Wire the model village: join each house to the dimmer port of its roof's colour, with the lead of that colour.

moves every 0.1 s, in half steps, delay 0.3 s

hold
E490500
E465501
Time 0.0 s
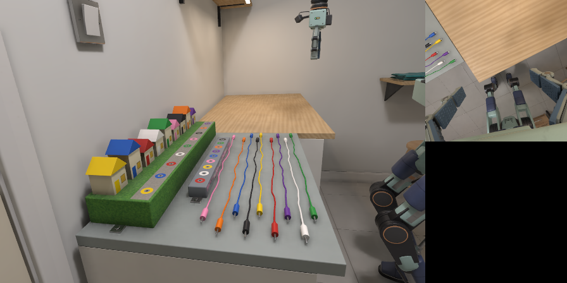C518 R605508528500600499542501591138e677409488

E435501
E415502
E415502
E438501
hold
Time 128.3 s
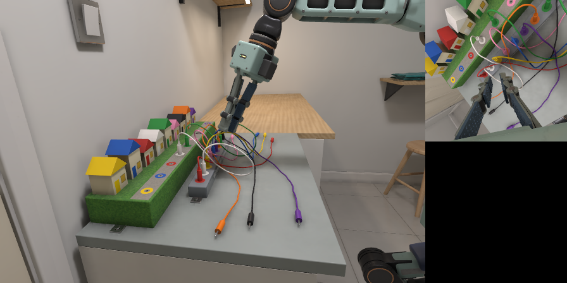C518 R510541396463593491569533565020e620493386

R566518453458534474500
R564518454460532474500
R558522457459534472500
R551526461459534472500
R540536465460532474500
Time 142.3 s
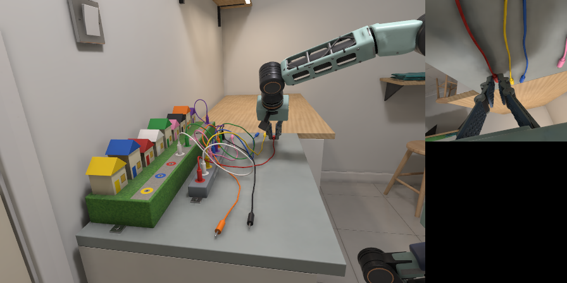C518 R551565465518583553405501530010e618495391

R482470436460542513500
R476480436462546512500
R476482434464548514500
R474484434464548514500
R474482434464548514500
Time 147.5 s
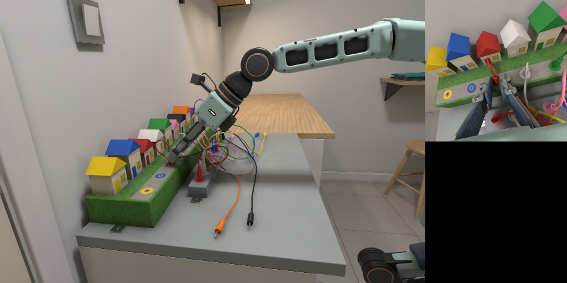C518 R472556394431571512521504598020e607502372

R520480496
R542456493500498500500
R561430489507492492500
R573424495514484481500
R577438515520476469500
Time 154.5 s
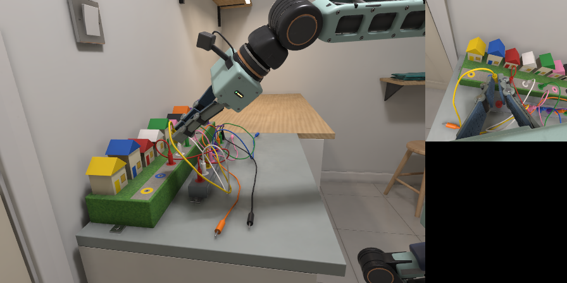C518 R473537367428563529507465593010e612501361

R479544486459510498500
R493548497464502493500
R502544500476500495500
R502536500487500497500
R502522500
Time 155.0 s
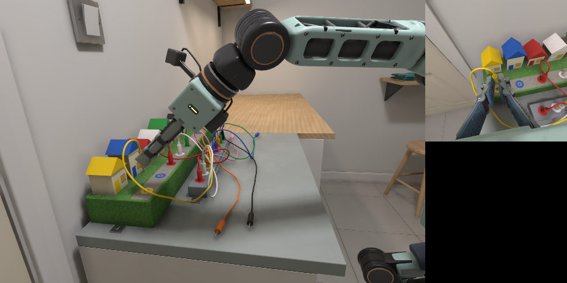C518 R465547360430570517521497598010e600511360

hold
hold
hold
R500504500498500500500
R498510500
R498514500
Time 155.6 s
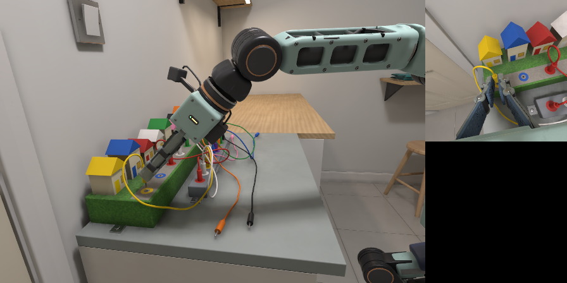C518 R466551360431571514521500598010e600510362

R500518500
R502524500
R500532500
R500536500
R500544500
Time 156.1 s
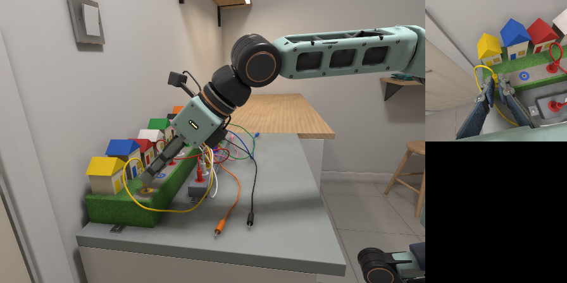C518 R465555360431571514521501598010e601510361

R502538500499500496500
hold
R500524500
R498512500
R498504500
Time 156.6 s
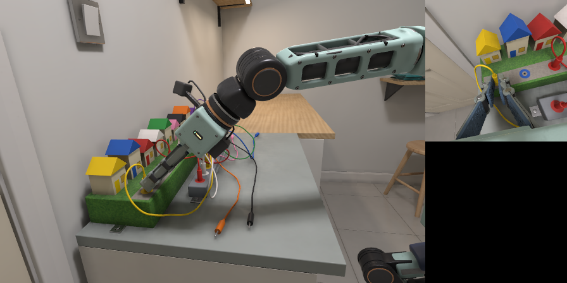C518 R466557360428568514520502598010e603508361

R498498500
R498496500
hold
hold
R500496500500500500510
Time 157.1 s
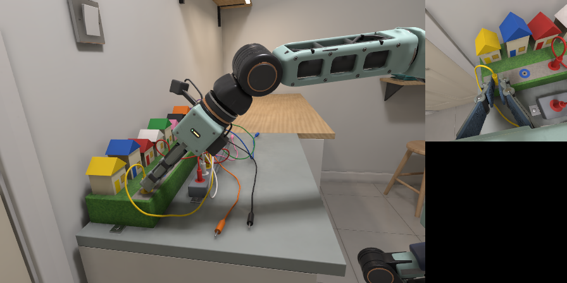C518 R465557360431571514521501598010e601510361

hold
R500498500
hold
hold
hold
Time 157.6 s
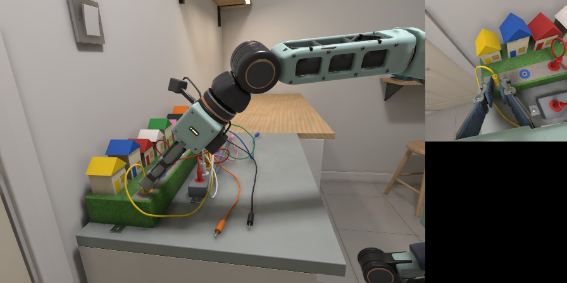C518 R465556360431571514521502598020e601510362

R520480496
R539458492498502498500
R557436490489510494500
R563434489479518486500
R558442494469526478500
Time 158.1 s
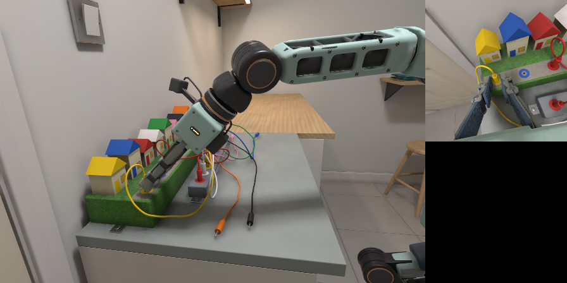C518 R470552359431572513521502598020e604507361

R547460500462532473500
R545482509459536472500
R548496514460534474500
R550508522458534474500
R553516528458534474500
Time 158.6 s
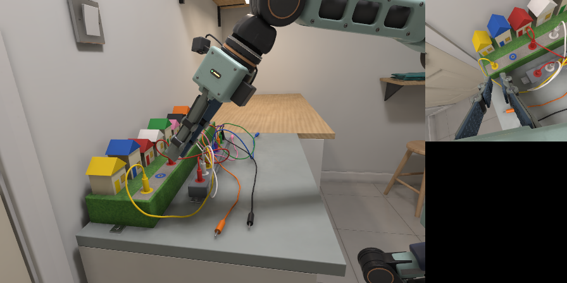C518 R483539358446584507543521588020e603507366

R556522531459534472500
R553522530459534472500
R553520530459534472500
R553520530460534474500
R553520528460534474500
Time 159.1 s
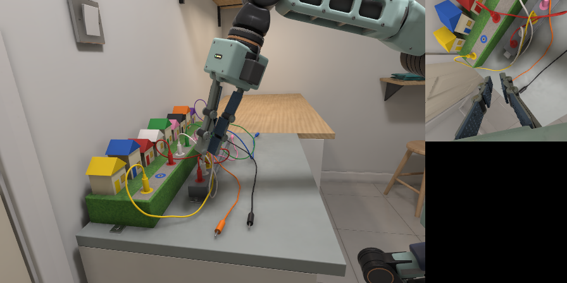C518 R497542365468594486574535557020e603504376

R550524526460534474500e518484529
R541528520462532473500
R534532515460532474500
R524540507460532474500
R514546497462532475500
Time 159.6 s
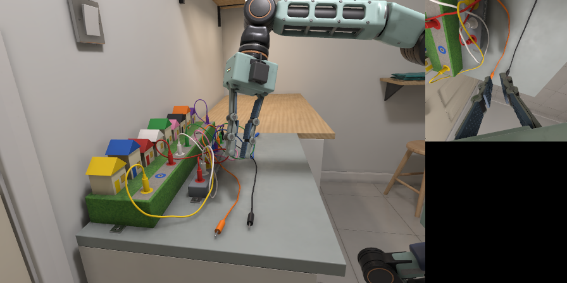C518 R511548372481589458595528516020e609499385

R504548491469528478500
R498542490474522481500
R498538490483514487500
R498532492492508493500
R499518496
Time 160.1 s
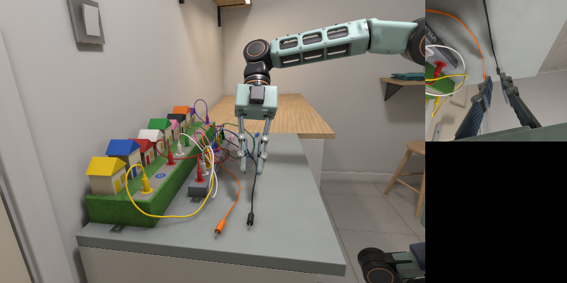C518 R515559372484574434598505482020e609500390

R500506500500500500500
hold
hold
R497506474500498500497
R491512447
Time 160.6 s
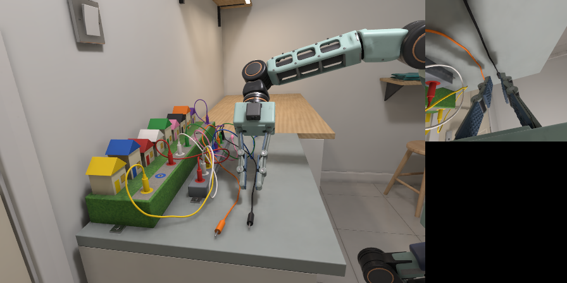C518 R515564371484570431597499476020e608501391

R488520433500498502500
R491524439
R495528458
R497528484
R498518498
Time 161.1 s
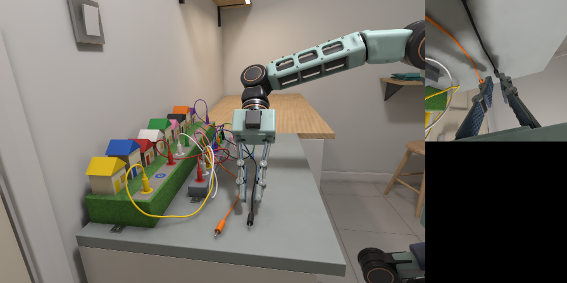C518 R513569357484570430598500478017e607501386

R500506498
hold
R500500500
R500500502500500500482
hold
R500500500
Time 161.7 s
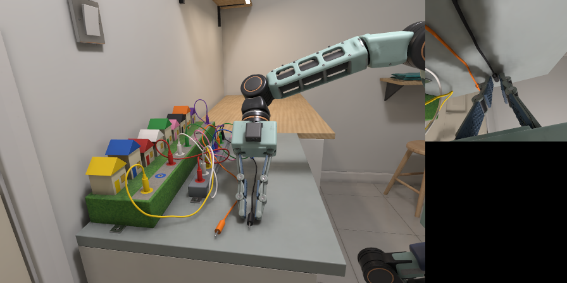C518 R513572356484570431598500478017e607501386

hold
R500496502502500500500
R498476509511500506500
R494450520523502512500
R494426538537502519500
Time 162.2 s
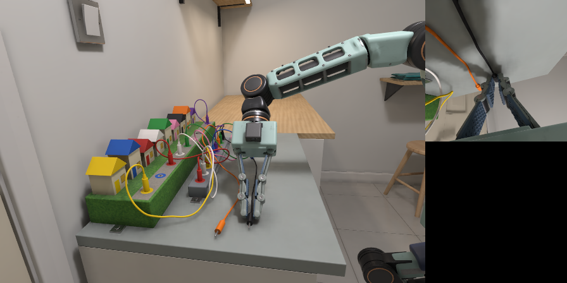C518 R513572356484571431598500478010e607501386

R494418559548498525500
R497426584549494529500
R502446606547490529500
R506460617545488527500
R507464619545488527500
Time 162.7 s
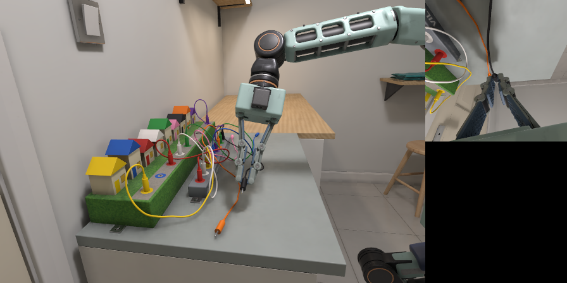C518 R511554370470586458595526484010e619494382

R505464622545486527500
R505466620542484526500
R496468619544480525500
R488470619545478527500
R475476614544472525500
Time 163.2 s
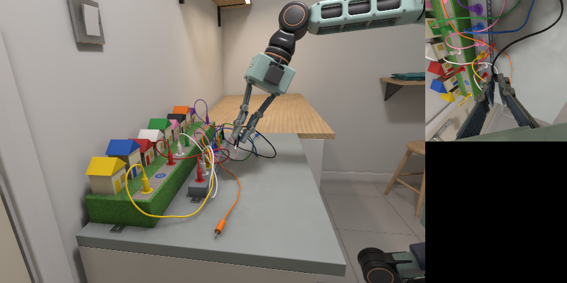C518 R513544402450586488585551512010e632488385

R467480605543468522500
R455488595543464520500
R449490586541462518500
R442494586540460516500e448524535
R442496582540458514500
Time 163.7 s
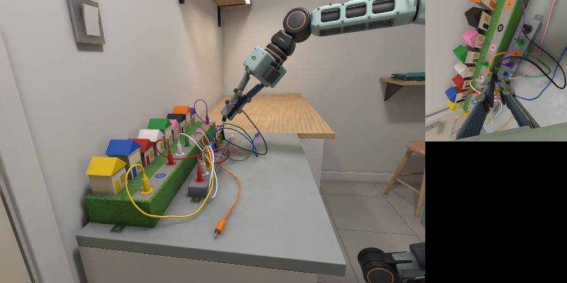C518 R505538432433574504563554555010e631489390

R445496577538458515500
R449500576537460513500
R459516560538470504500
R470534541540478494500
R483546518537488484500
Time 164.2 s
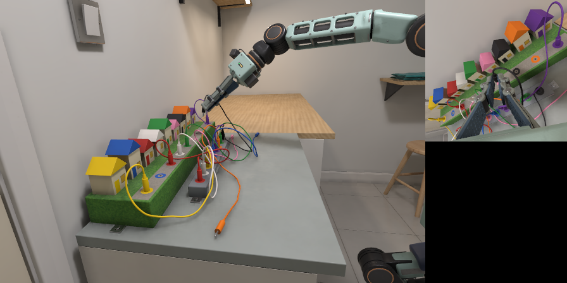C518 R490537454423563501529533590010e616498404

R497552505531498481500
R500544498520500488500
R502534500511500492500
R500522502
hold
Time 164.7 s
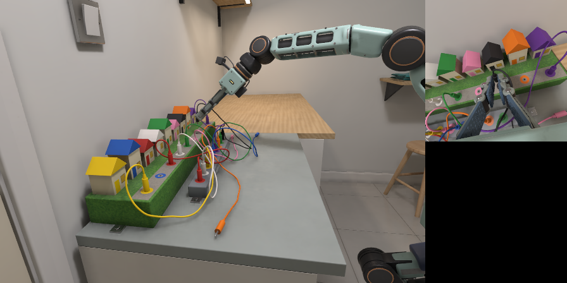C518 R486548460430570513520503598010e609502404

hold
hold
R502506498
R502512498
R500516498
R500518500
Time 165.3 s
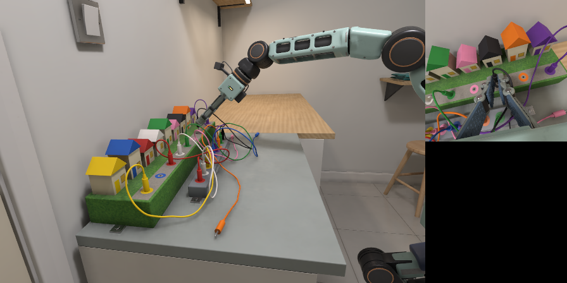C518 R486551460431571514520501598010e609503403

R500524502
R500532500500500500500
R500538500
R502546500
R500544500
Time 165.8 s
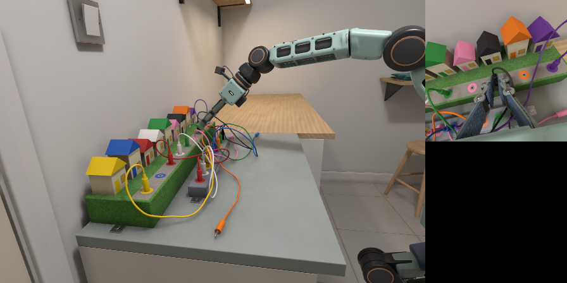C518 R486555460430570514520500598010e609502403

hold
R500524500
R500512500
R500502500
R500498500
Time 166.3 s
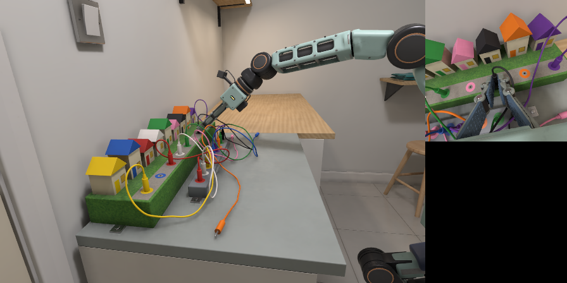C518 R486557460428568515521500598010e610502403

R500496500
hold
hold
R500496500500500500510
hold
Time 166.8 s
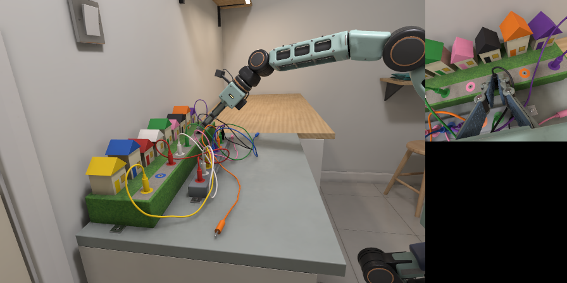C518 R486557460431571514520501598010e609503403

hold
hold
hold
hold
R518482496
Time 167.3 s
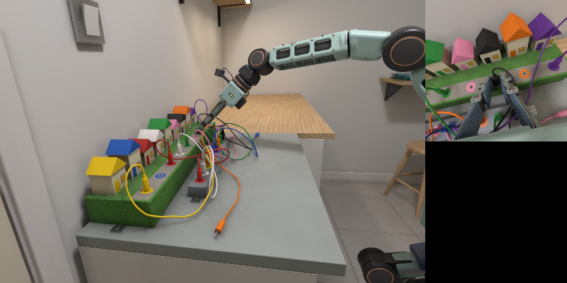C518 R486556460431571514520501598020e609502403

R537462492502498498500
R555442488506492491500
R559438488510486478500
R554444493516478468500
R544458497520472459500
R540478504522472457500
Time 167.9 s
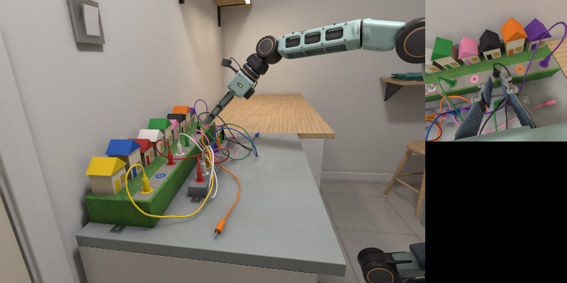C518 R498544457438577513512493599020e615498401

R543490509522470457500
R550506514522470457500
R557516517522470457500
R561520516522470457500
R563524517522472457500
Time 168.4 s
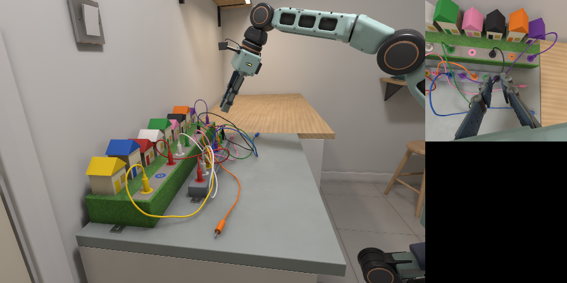C518 R509539459464592516482476595020e605506406

R557524521522472457500
R550524526521470455500
R539526529521470455500
R529528529522470457500
R520532528522470457500
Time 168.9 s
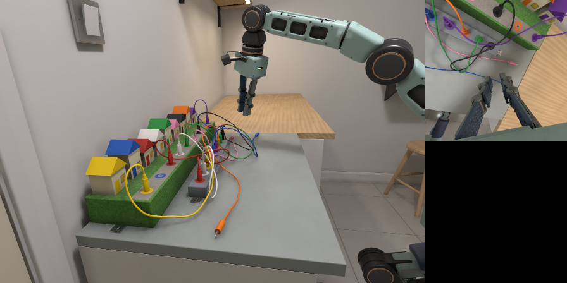C518 R525545464496595530446473580020e600510405

R514536526522472459500
R508540521522472459500
R509542514520472461500
R506540511517476466500
R504536509515480472500e488504464
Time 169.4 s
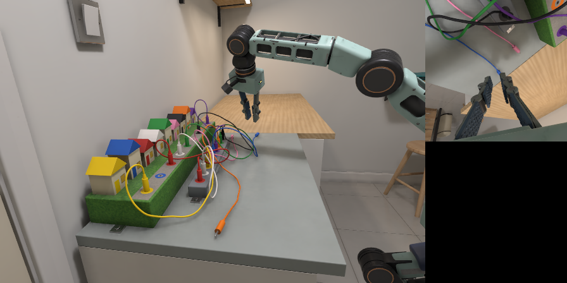C518 R530554472521583551418487556020e593516400

R502536508509488484500e492504471
R503530505505494493500e497502486
R503516504e501500496
Re500498500
R500500500500500500500
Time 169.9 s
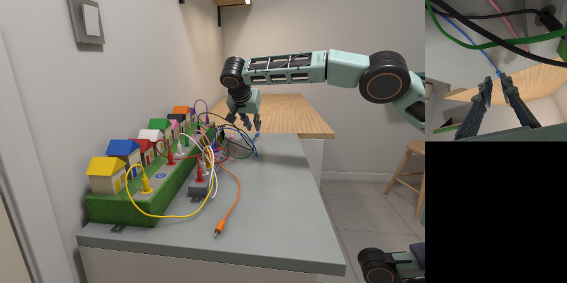C518 R532565474529571564409501541020e591517392

hold
R501502504500500500497
R507506525
R516514548
R523522559
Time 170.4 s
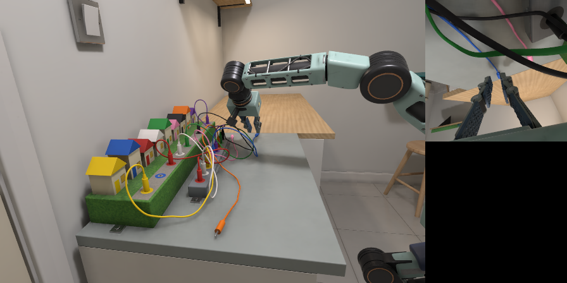C518 R532565475529571564409500541017e591517392

R520526557
R512528538
R505528515
R500518502
hold
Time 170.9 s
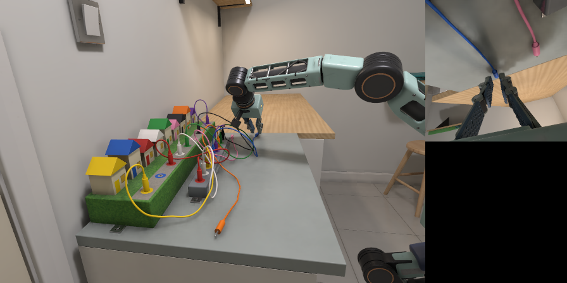C518 R537571488529571564409501541017e591518398

hold
R500502500500500500491
R500502500500500500491
R500502500500500500491
R498500500500500500489
hold
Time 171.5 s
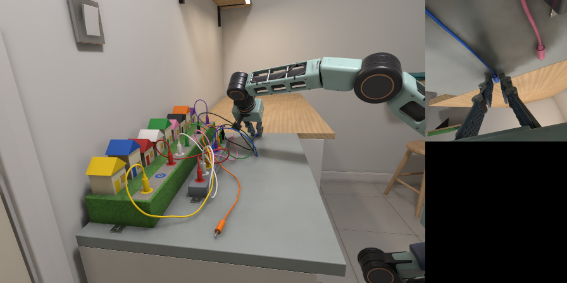C518 R537573488529571564409500541014e591518398

hold
R503490493495500503500
R509472484483504506500
R515450472468508513500
R519434463457510517500
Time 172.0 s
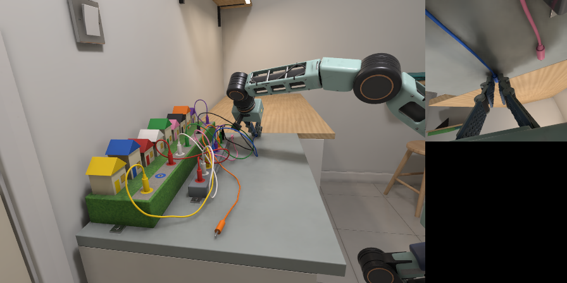C518 R537573488529571564409501541010e592517398

R521430444453516520500
R517444427455526520500
R510458412459536519500
R504472403461542518500
R496480403463544518500
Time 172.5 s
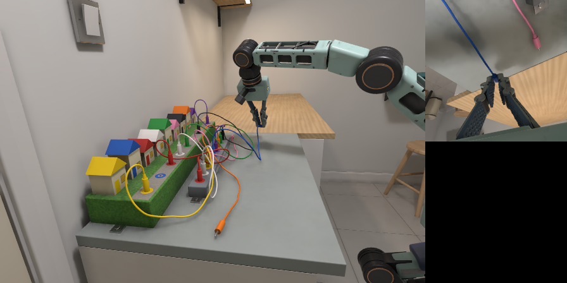C518 R541558477522592533413502550010e598514409

R487480407465544518500
R485480407465544518500
R488480402465546518500
R488478402465546518500
R485478401465544518500
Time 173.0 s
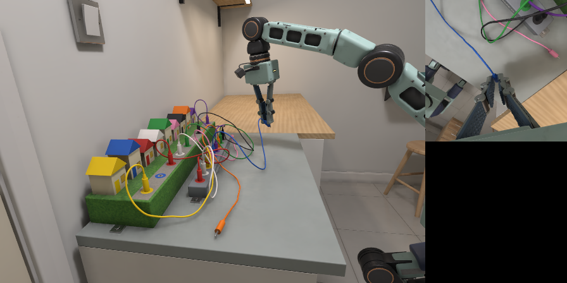C518 R539550452510599494437511577010e603509411

R475478401467544519500
R460478398472544522500
R440480400480542521500e547462449
R421482408488538521500e529476451
R407486419496532519500
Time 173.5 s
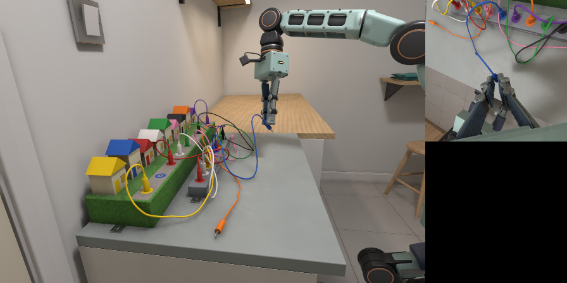C518 R534545425484592465470529591010e619495402

R404488430500528518500
R397488436504526518500
R395490436506524517500
R395490436506524517500
R395490438506524517500
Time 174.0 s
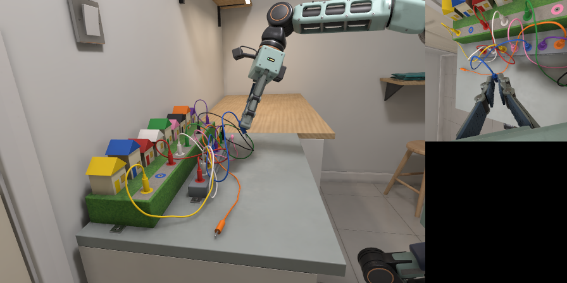C518 R511541402458585468495533594010e621493391

R395490438506524517500
R393490437506524517500
R405502444514522518500
R423524455526518517500
R449538472534512515500
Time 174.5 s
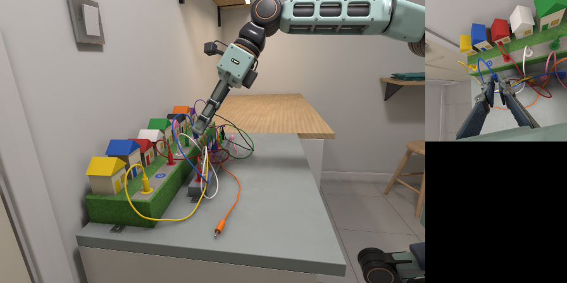C518 R480537383440578485514529595010e608501381

R475548489537504511500
R494548499532500506500
R500542502519500502500
R500528502508500500500
R500514502
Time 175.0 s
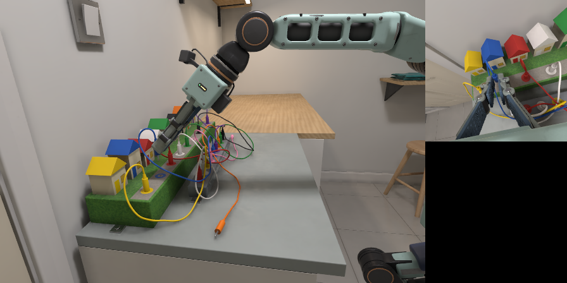C518 R469548377431572511520504598010e604505367

hold
hold
hold
R500506500
R500510500498500500500
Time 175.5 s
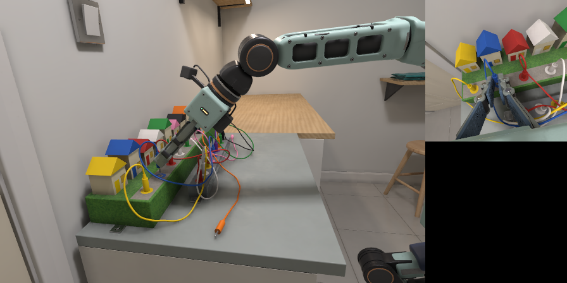C518 R469551377431571514520501598010e605505365

R500514500
R500516500
R500524500
R500530500
R500536500
R502542500
